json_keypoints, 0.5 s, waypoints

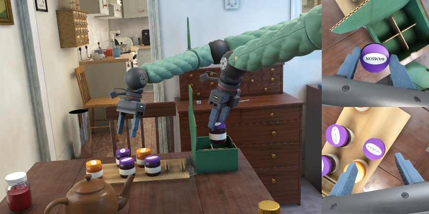R 1009 110 132, 23 26 -94, 74 -67 0, 68. L 681 242 191, 26 -22 -94, -65 -76 0, 52. Base. Camera 802 1382 519, 5 -97 -23, -100 -4 -7
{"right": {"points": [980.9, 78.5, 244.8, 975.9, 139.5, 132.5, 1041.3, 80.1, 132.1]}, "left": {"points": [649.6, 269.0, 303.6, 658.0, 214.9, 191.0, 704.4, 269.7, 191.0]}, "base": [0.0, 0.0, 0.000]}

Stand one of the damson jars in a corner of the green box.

{"right": {"points": [979.3, 80.1, 245.3, 974.7, 141.0, 132.9, 1040.1, 81.7, 132.8]}, "left": {"points": [657.7, 198.4, 288.4, 668.0, 146.6, 176.1, 710.2, 193.3, 176.1]}, "base": [0.0, 0.1, 0.002]}
